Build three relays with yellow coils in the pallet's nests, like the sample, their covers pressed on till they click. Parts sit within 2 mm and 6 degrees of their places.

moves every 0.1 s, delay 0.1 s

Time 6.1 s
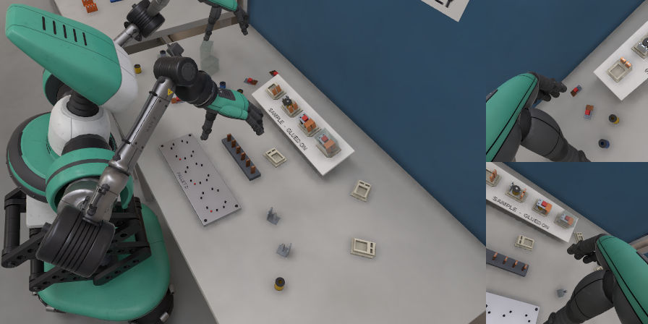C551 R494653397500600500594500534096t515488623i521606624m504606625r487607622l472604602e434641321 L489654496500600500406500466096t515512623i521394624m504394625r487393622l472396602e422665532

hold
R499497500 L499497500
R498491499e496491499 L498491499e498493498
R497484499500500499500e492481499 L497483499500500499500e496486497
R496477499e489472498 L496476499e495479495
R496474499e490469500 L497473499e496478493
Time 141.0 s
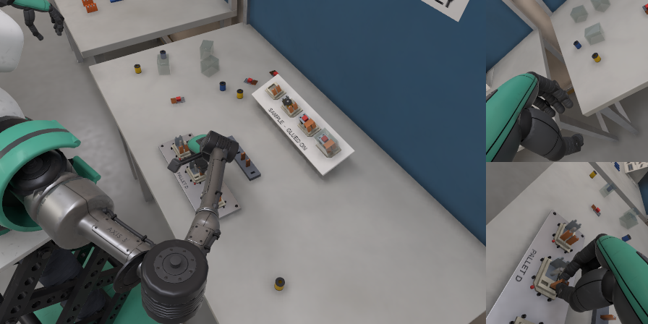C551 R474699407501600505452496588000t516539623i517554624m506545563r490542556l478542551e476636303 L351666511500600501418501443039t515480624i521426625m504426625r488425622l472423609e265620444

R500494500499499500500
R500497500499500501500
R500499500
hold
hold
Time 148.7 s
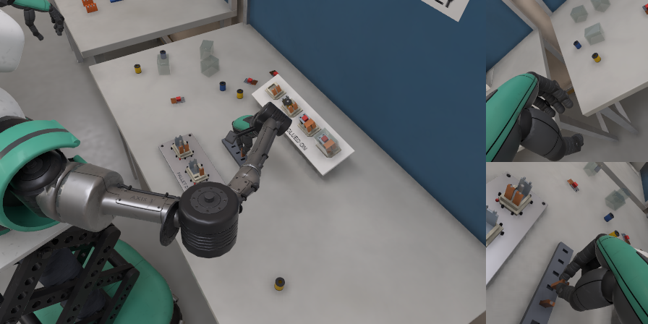C551 R502698423500600500449500586000t515539624i516554625m506545563r490542556l478541551e487633327 L351666511500600501418501443039t515480624i521426625m504426625r488425622l472423609e266620444

R494478497i501492497
R483472490
R468478479501501500500
R457487470501502500500r499501499
R453491466501502501500
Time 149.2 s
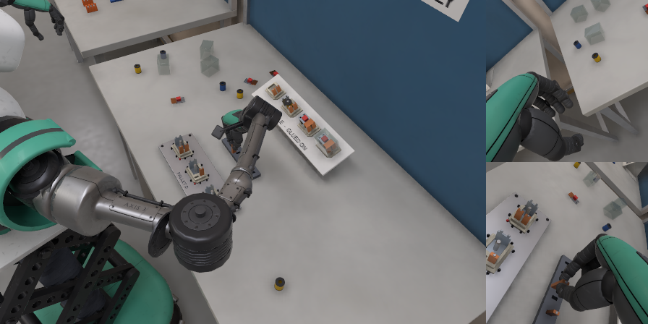C551 R491688416500600501450499587000t515539624i516554625m506545563r490543556l478542551e483632315 L351666512500600501418501443039t515480624i521426625m504426625r488425622l472423609e266620444

R452493466501502501500
R453491467501502501500
R461499475501502501500
R475515486
R489526497
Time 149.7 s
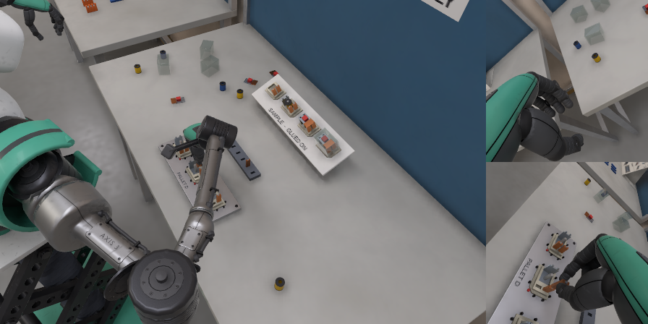C551 R470689402500600503453497588000t515539624i516554625m506545563r490543556l478542551e472636298 L350666511501600501418501443039t515480624i521426625m504426625r488425622l472423609e266620444

R498526504
R502519506
R503513505
R502508503
hold
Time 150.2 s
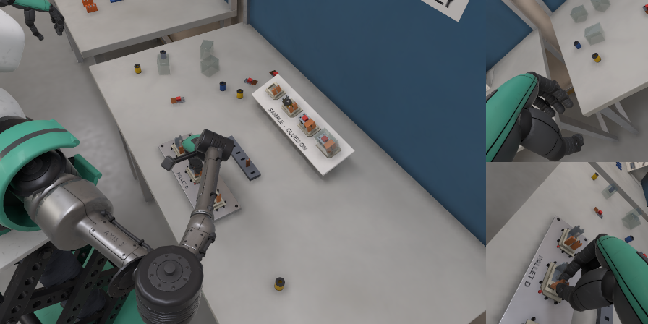C551 R470697404499600503453497588000t515539624i516554625m506545563r490543556l478542551e475636301 L351666511500600501418501443039t515480624i521426625m504426625r488425622l472423609e266620444

hold
hold
R499500500501501500500
R498501499502502500500
R498503499
R499504499
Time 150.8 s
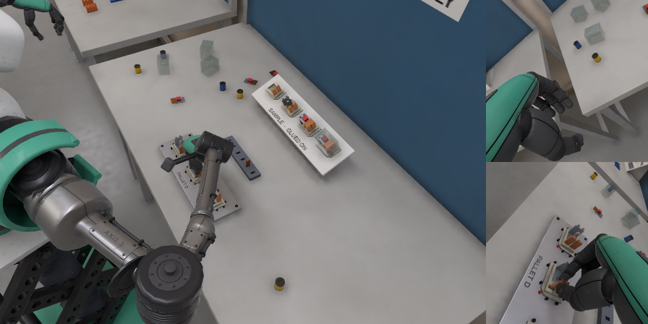C551 R470697404499600504455496589000t515539624i516554625m506545563r490543556l478542551e474636300 L351666511500600501418501443039t515480624i521426625m504426625r488425622l472423609e266620444

R499504500
R499504500
hold
hold
hold
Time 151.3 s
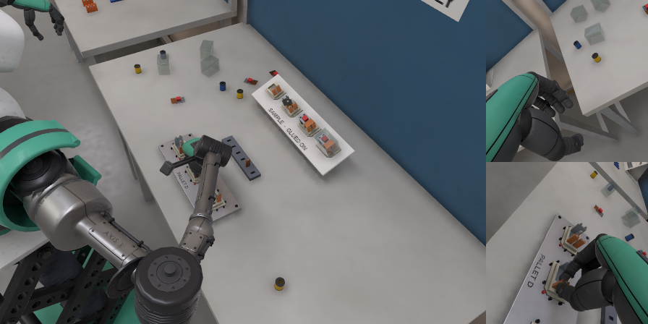C551 R470699404499600504455496589000t515539624i516554625m506545563r490543556l478542551e474637300 L351666511500600501418501443039t515480624i521426625m504426625r488425622l472423609e266620444

R500501500
R500503500
R500503500
R500502500t502506498i501494498
R500501500t500502499i500498499
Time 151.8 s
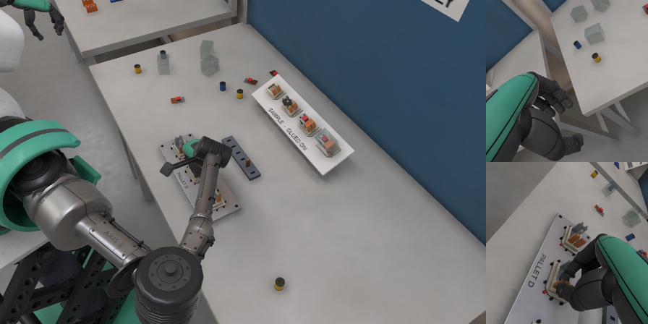C551 R470700404499600504455496589000t515539624i516554625m506545563r490543556l478542551e474637300 L351666511500600501418501443039t515480624i521426625m504426625r488425622l472423609e266620444

Rt500499500i500501500
Rt500499500i500501500
Rt500498500i500502500
Rt500498500i500502500
Rt500498500i499503500
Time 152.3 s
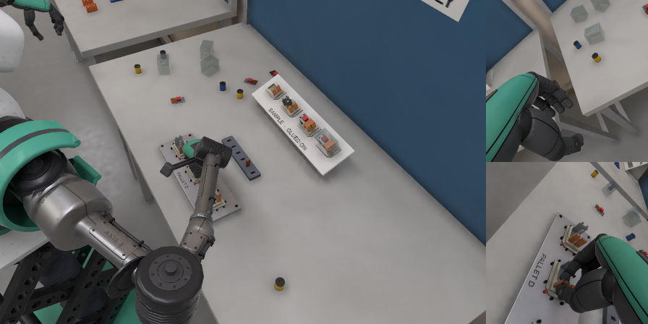C551 R470700404499600504455496589000t515536624i516557625m506545563r490543556l478542551e474637300 L351666511500600501418501443039t515480624i521426625m504426625r488425622l472423609e266620444

Rt500498500m500500502r500499502l500499501
Rt500498500i499503500m500499505r501496504l501497503
Rm500499504r500499505l500499503
R500498500m500499507r500499503l501499505
R501487501t500499500r500501505l501499504
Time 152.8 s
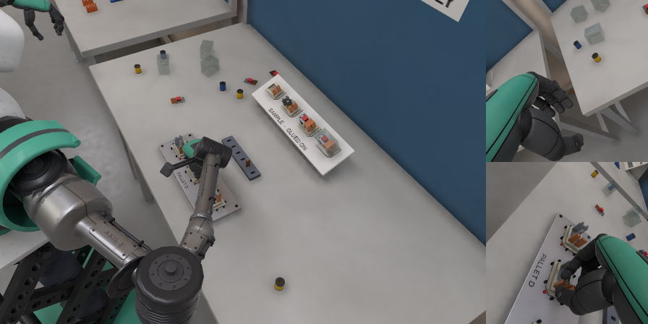C551 R470700404499600504455496589003t515534624i516560625m507543569r490541561l478540555e474637300 L351666511500600501418501443039t515480624i521426625m504426625r488425622l472423609e266620444

R505476503m500500505l501499504
R519475508500499499500
R534483514499498499500t501499500i500501500m500500502r500499503l500500502
R545492519498498500500t501503499i501497499m499500500r500499501l500500501
R550497521497498500500t500500501i500499500m500500501r500499501e521492534
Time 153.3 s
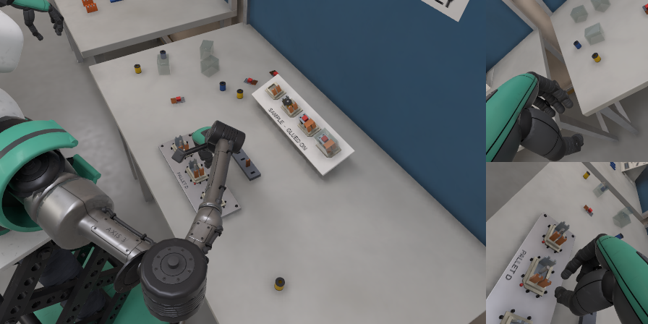C551 R481691409500600503453497588003t515534624i516560625m506543574r490540566l479539560e478635306 L351666511500600501418501443039t515480624i521426625m504426625r488425622l472423609e265620444

R552500521498497500500t500502500i500498500m500501500e520490537
R550501520498497499500t500506499i500495499m500500498r500500498l500500498e517489537
R540508515t500499500i500501500m499500500r500500501l501500500
R528513510499499499500m500500501r500500501
R515515505l500500501
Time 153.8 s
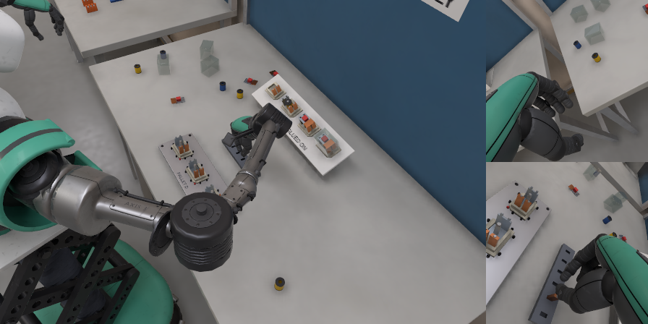C551 R503694418499600500449500586001t515535624i516559625m506543574r490540566l479539559e486632323 L351666512500600501418501443039t515480624i521426625m504426625r488425622l472423609e266621444

R506512501
R501507500
hold
hold
hold
R501505498
